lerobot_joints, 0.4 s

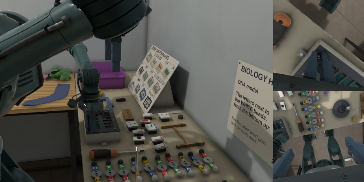R joints 120 25 -87 106 -59 97 -96, 349 -51 388, 0 0 -100, 0 -100 0, 110. L joints 78 53 -107 131 -114 75 -73, 306 184 63, 0 0 -100, -43 90 0, 8. Torso joints 407. Base. Camera 244 -726 562, 24 91 -35, 97 -24 4
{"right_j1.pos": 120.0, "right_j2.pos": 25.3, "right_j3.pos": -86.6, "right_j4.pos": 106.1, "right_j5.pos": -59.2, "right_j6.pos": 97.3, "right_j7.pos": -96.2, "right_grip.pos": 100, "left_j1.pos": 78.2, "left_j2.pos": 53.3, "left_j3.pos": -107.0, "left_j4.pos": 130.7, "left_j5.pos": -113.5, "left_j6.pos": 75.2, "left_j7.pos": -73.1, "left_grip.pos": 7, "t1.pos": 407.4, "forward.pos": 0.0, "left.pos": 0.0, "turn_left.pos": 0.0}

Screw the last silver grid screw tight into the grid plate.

{"right_j1.pos": 119.9, "right_j2.pos": 25.3, "right_j3.pos": -86.7, "right_j4.pos": 106.2, "right_j5.pos": -59.3, "right_j6.pos": 97.2, "right_j7.pos": -96.2, "right_grip.pos": 100, "left_j1.pos": 82.3, "left_j2.pos": 52.4, "left_j3.pos": -112.1, "left_j4.pos": 130.6, "left_j5.pos": -112.8, "left_j6.pos": 72.4, "left_j7.pos": -123.7, "left_grip.pos": 0, "t1.pos": 408.5, "forward.pos": -0.1, "left.pos": 0.0, "turn_left.pos": 0.0}
